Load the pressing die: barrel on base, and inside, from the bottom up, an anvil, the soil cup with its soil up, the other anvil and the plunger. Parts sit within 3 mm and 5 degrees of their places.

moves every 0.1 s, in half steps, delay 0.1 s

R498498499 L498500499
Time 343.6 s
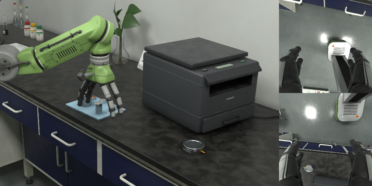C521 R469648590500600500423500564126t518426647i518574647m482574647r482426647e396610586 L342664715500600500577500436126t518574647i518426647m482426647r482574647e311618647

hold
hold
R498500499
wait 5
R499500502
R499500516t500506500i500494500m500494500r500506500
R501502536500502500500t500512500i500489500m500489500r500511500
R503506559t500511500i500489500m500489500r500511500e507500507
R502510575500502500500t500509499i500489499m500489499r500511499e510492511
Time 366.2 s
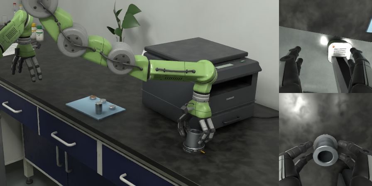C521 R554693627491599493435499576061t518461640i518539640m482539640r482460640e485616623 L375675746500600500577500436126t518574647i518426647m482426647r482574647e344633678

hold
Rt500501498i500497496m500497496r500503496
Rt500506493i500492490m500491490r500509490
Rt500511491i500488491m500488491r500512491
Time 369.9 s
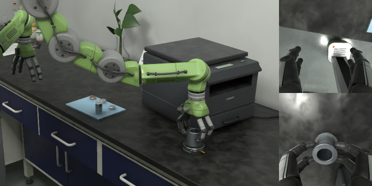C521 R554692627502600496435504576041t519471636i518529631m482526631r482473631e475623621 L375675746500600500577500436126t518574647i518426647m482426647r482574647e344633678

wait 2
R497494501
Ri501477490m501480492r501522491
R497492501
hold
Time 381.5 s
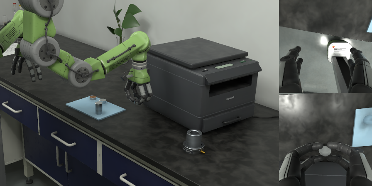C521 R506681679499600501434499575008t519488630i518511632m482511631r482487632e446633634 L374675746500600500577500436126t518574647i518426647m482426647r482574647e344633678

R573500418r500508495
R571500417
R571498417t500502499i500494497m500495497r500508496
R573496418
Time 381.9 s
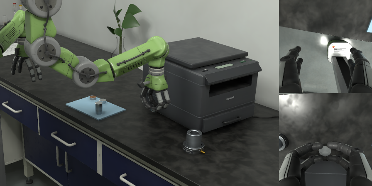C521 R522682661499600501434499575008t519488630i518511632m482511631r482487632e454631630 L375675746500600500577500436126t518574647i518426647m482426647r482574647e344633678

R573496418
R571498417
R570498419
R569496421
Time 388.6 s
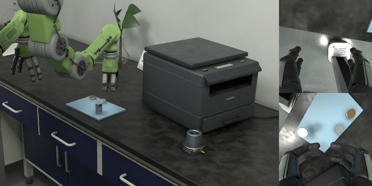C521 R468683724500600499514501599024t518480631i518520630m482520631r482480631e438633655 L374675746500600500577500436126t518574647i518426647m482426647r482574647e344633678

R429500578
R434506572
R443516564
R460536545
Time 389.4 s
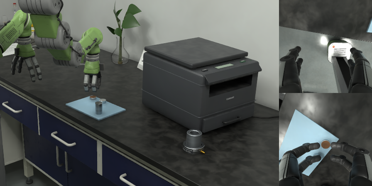C521 R451695744500600499516501599024t518480631i518520630m482520631r482480631e433627670 L374675747500600500577500436126t518574647i518426647m482426647r482574647e344633678

hold
hold
hold
hold
hold
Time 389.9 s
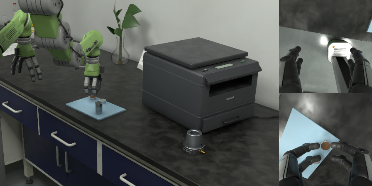C521 R451696744500600500516500599024t518480631i518520630m482520631r482480631e433628669 L374675746500600500577500436126t518574647i518426647m482426647r482574647e344633678

hold
R503500495
hold
hold
hold
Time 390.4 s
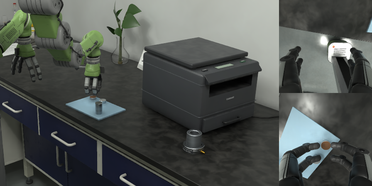C521 R451696744500600500516500599024t518480631i518520630m482520631r482480631e433628669 L374675746500600500577500436126t518574647i518426647m482426647r482574647e344633678

R499510497
R499522497
R501524498
R501520498
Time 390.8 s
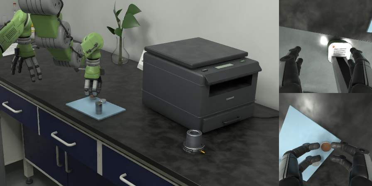C521 R451700744500600500516500599024t518480631i518520630m482520631r482480631e433628669 L374675746500600500577500436126t518574647i518426647m482426647r482574647e344633678

R501514498
R500512496
R499506497
R499502497
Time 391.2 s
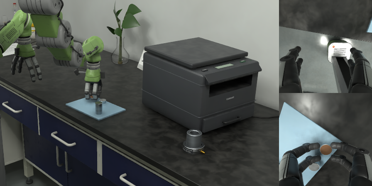C521 R451703744500600500516500599024t518480631i518520630m482520631r482480631e434628670 L374675746500600500577500436126t518574647i518426647m482426647r482574647e344633678

hold
Rt500503500i500497500m500497500r500503500
Rt500505500i500495500m500495500r500505500
Rr500505500
Rt500504500i500495500m500495500r500505500
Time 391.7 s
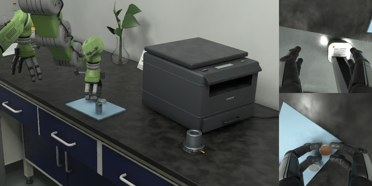C521 R451703744500600500516500599016t518484631i518516630m482516631r482484631e433628670 L374675746500600500577500436126t518574647i518426647m482426647r482574647e344633678

Ri500495500m500495500r500505500
Rt500503500
Rt500498500i500499500m500499500r500501500
Rt500501498i500497498m500497498r500503498
Rt500503497i500494496m500494496r500507496
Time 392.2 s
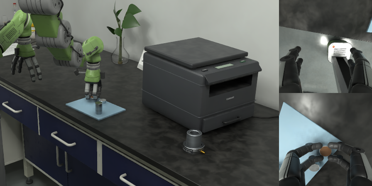C521 R451703744500600500516500599012t518485631i518513631m482513631r482487631e433628670 L374675746500600500577500436126t518574647i518426647m482426647r482574647e344633678

Rt500503498m500495497r500506496
Rt500501499i500496498m500497498r500504498
hold
hold
R499478497
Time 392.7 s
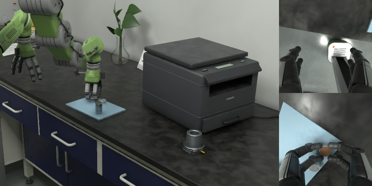C521 R451703744500600500516500599011t518485630i518513630m482513630r482487631e433628670 L374675746500600500577500436126t518574647i518426647m482426647r482574647e344633678

R499456497
R503434495
R509422489t500502499i500495497m500496498r500505497
R526426467500494500500t500503499r500506497
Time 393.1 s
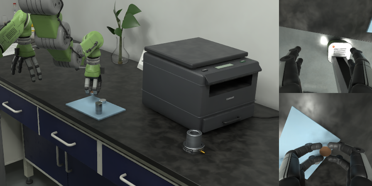C521 R452692744500600501516499599011t518485630i518513630m482513630r482487631e433628668 L374675746500600500577500436126t518574647i518426647m482426647r482574647e344633678

R548444443498488499500i500494497m500495498
R563470426497482501500t500504499i500493497m500494498r500507497
R570490419497478501500
R575498415498476499500
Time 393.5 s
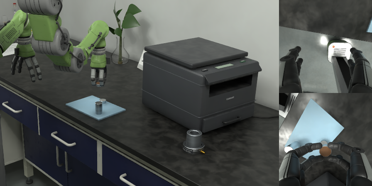C521 R462682731500600501506499600011t518485630i518513631m482512630r482487631e437632657 L374675746500600500577500436126t518574647i518426647m482426647r482574647e344633678

R576500413498478499500
R574500412497478501500
R573500414497478501500
R573502414498480499500
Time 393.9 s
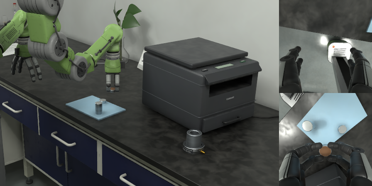C521 R478682713500600501488499599011t518486631i518513631m482512630r482488631e440635646 L374675746500600500577500436126t518574647i518426647m482426647r482574647e344633678

R575502415498480499500
R575500415498478499500
R573500414498478499500
R573500414498480499500
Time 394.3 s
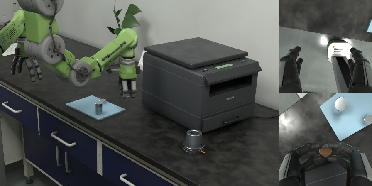C521 R494682694499600501473499596011t518486631i518513631m482512630r482488631e443635638 L374675746500600500577500436126t518574647i518426647m482426647r482574647e344633678

R573500414498480499500
R573500414498478499500
R572500416499478497500
R572498416499480497500
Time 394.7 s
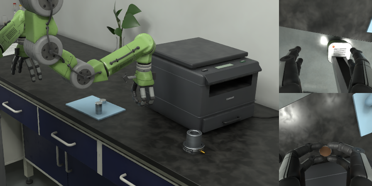C521 R511682676499600501458499591011t518486631i518513631m482512630r482488631e448634633 L374675746500600500577500436126t518574647i518426647m482426647r482574647e344633678

R572498416498480499500
R572498416498480499500
R571500417498478499500
R571498417499478497500
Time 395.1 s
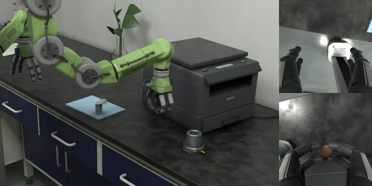C521 R527683657499600501444499583011t518486631i518513631m482512630r482488631e457631629 L375675746500600500577500436126t518574647i518426647m482426647r482574647e344633678

R570496419499480497500t500504497m500495498
R568498418498488499500
R568498418
R563498426
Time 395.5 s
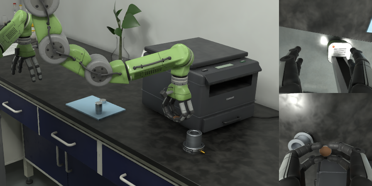C521 R542683639499600500434499575011t518486630i518513631m482512631r482488631e469626624 L375675746500600500577500436126t518574647i518426647m482426647r482574647e344633678

R553498439
R537504457
R519510477
R506508490
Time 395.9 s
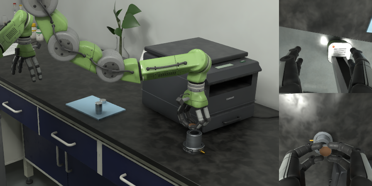C521 R553684627499600500434499575011t518486630i518513631m482512631r482488631e477622620 L375675746500600500577500436126t518574647i518426647m482426647r482574647e344633678

Ri500494497m500496498r500505498
Rt500503498i500495497m500497498r500504498
hold
hold
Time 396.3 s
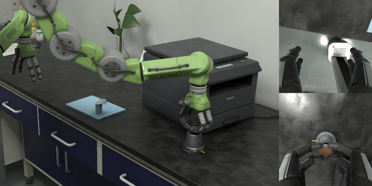C521 R553685626500600500435500576011t518486630i518513631m482512631r482488631e477622620 L375675746500600500577500436126t518574647i518426647m482426647r482574647e344633678

hold
hold
R493496503
hold
hold
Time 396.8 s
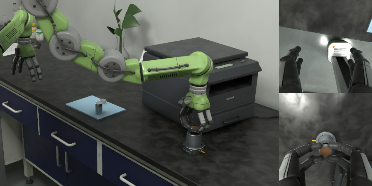C521 R553684627500600500435500576011t518486630i518513631m482512631r482488631e476622620 L375675746500600500577500436126t518574647i518426647m482426647r482574647e344633678

hold
R500504500
R500510500
R497512501
